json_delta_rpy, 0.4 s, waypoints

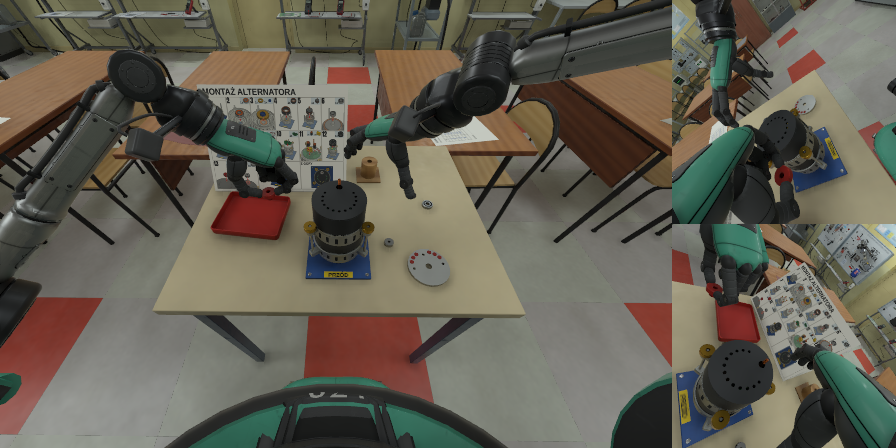R 456 -77 1072, 1 0 -100, 76 66 1, 96, tips 15 -28 113, 21 121 113, 4 123 114, -13 125 110, -29 120 89. L 413 117 1061, 1 -1 -100, -16 99 -1, 9, tips 18 -30 106, 18 -63 108, 6 -44 64, -10 -42 58, -22 -41 52. Base. Head 0 48. Camera 103 0 1366, 63 0 -78, 0 -100 0

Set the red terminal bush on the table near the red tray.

{"right": {"position": {"x": -12.7, "y": 70.5, "z": -8.2}, "rotation": {"roll": 0.1, "pitch": 0.1, "yaw": -1.6}, "thumb": {"thumb_x": -0.1, "thumb_y": -2.3, "thumb_z": -1.0}, "index": {"index_x": 0.0, "index_y": 2.5, "index_z": -0.7}, "middle": {"middle_x": 0.0, "middle_y": 1.0, "middle_z": -0.1}, "ring": {"ring_x": 0.2, "ring_y": 0.6, "ring_z": -0.8}, "little": {"little_x": 0.2, "little_y": 0.4, "little_z": 0.2}}, "left": {"position": {"x": -36.2, "y": 63.7, "z": -64.0}, "rotation": {"roll": 0.2, "pitch": 0.6, "yaw": -0.2}, "grip": 0.00, "thumb": {"thumb_x": 0.0, "thumb_y": -1.8, "thumb_z": -1.3}, "index": {"index_x": 1.2, "index_y": 4.0, "index_z": -2.0}, "middle": {"middle_x": 0.0, "middle_y": -0.2, "middle_z": 0.6}, "ring": {"ring_x": -0.2, "ring_y": -0.2, "ring_z": -0.2}, "little": {"little_x": 0.5, "little_y": 0.4, "little_z": 0.6}}, "base": {"forward": 0.0, "left": -0.2, "turn_left": 0.0}}
